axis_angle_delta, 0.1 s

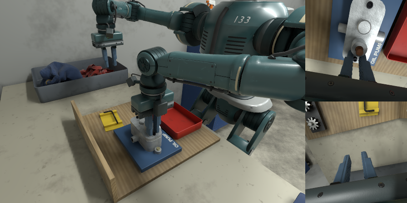R 432 -283 200, -1 0 -100, 100 1 -1, 24. L 446 65 96, 0 1 -100, -100 -1 0, 14. Base. Camera 667 398 432, -47 -72 -51, -84 54 1

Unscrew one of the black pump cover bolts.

right position: 0.0 0.0 0.0
left position: -0.6 1.3 0.0; rotation: -0.54 -0.79 0.30 0.3
base: 0.0 0.0 0.0
